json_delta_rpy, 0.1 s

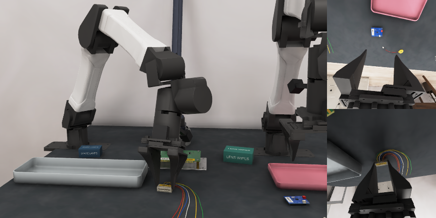R 338 13 16, 38 -8 -92, 15 99 -2, 31. L 397 295 111, -1 4 -100, 4 100 4, 75. Camera 981 98 310, -97 -13 -20, -13 99 -1

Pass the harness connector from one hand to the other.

{"right": {"rotation": {"roll": -0.1, "pitch": 0.0, "yaw": 0.2}, "grip": 0.37}, "left": {"position": {"x": 0.2, "y": -1.5, "z": -0.1}, "rotation": {"roll": -0.5, "pitch": -0.1, "yaw": 0.1}, "grip": 0.59}}
